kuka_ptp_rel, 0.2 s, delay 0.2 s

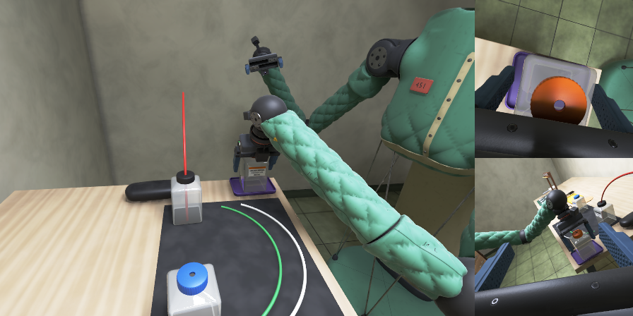R joints 1 40 31 132 -65 72 -18, 535 -377 321, 41 91 -9, 87 -42 -24, 110. L joints 49 18 -52 107 68 -96 152, 677 -114 68, -7 -42 -91, -99 16 0, 97. Torso joints 623. Camera 982 494 420, -34 -83 -43, -93 36 5

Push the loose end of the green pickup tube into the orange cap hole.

L: PTP_REL {A1 0.29, A2 0.04, A3 0.28, A4 0.33, A5 0.37, A6 -0.44, A7 0.33}
L: GRIP(99.5)
